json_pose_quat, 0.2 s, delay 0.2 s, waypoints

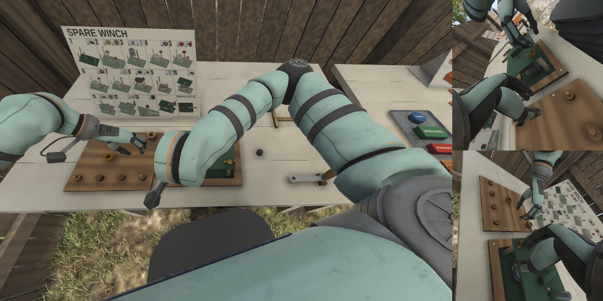R 323 54 123, 0 0 -100, 90 43 0, 31, tips 13 17 104, 19 60 105, 6 62 105. L 425 172 86, 0 0 -100, -1 100 0, 26, tips 13 -20 105, 20 -59 106, 5 -59 106. Base. Camera 128 -21 501, 47 -17 -87, -28 -96 4
{"right": {"position": [0.323, 0.054, 0.123], "rotation": [0.002, 0.535, 0.845, 0.001], "gripper": 0.031, "thumb": [0.013, 0.017, 0.104], "index": [0.019, 0.060, 0.105], "middle": [0.006, 0.062, 0.105]}, "left": {"position": [0.425, 0.172, 0.086], "rotation": [0.001, 0.005, -1.000, 0.000], "gripper": 0.026, "thumb": [0.013, -0.020, 0.105], "index": [0.020, -0.059, 0.106], "middle": [0.005, -0.059, 0.106]}, "base": [0.000, 0.000, 0.000]}

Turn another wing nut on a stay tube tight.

{"right": {"position": [0.339, 0.080, 0.111], "rotation": [0.000, 0.533, 0.846, 0.003], "thumb": [0.012, 0.017, 0.104], "index": [0.020, 0.061, 0.105], "middle": [0.006, 0.061, 0.105]}, "left": {"position": [0.425, 0.174, 0.086], "gripper": 0.027, "index": [0.020, -0.058, 0.106]}, "base": [0.000, 0.000, 0.001]}
